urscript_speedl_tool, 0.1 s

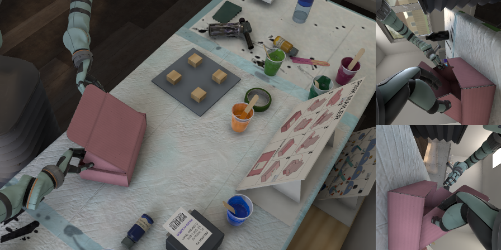R -234 987 539, 77 59 24, -13 -22 97, 0, tips 11 36 103, 18 44 105, 3 46 104. L -238 967 773, 69 57 -45, 33 31 89, 35, tips 13 -16 104, 17 -63 105, 3 -64 105. Base. Camera 1089, 4 82 57, 100 -5 0

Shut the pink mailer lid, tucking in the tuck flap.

speedl(in_tool([0.000, 0.000, 0.000, 0.00, 0.00, 0.00]), a=5) # right
rq_move(255) # right
set_thumb([0.000, 0.000, 0.000]) # right
set_index([0.000, 0.000, 0.000]) # right
set_middle([0.000, 0.000, 0.000]) # right
speedl(in_tool([0.098, -0.105, -0.005, -0.07, -0.11, -0.59]), a=5) # left
rq_move(144) # left
set_thumb([0.000, 0.000, 0.000]) # left
set_index([0.000, 0.000, 0.000]) # left
set_middle([0.000, 0.000, 0.000]) # left
set_base([0.000, 0.000, 0.00])
